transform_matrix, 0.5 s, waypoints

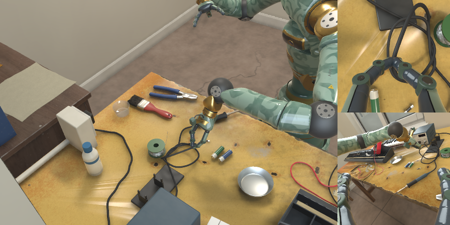R 346 -85 240, 7 99 -7, 92 -9 -37, 83, tips 0 -50 96, 0 49 97. L 459 295 76, 47 28 -84, 52 -86 0, 0, tips 0 3 98, 0 -3 98. Camera 545 890 792, -3 -72 -70, -99 11 -7
right matrix: 0.376 0.924 0.072 0.346 0.038 -0.093 0.995 -0.085 0.926 -0.371 -0.070 0.240; gripper: 0.083; thumb: 0.000 -0.050 0.096; index: 0.000 0.049 0.097
left matrix: 0.719 0.516 0.466 0.459 0.436 -0.856 0.277 0.295 0.542 0.004 -0.841 0.076; gripper: 0.000; thumb: 0.000 0.003 0.098; index: 0.000 -0.003 0.098

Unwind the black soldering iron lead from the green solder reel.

left matrix: 0.722 0.516 0.461 0.433 0.437 -0.856 0.274 0.340 0.536 0.004 -0.844 0.033; thumb: 0.000 -0.016 0.085; index: 0.000 0.022 0.080
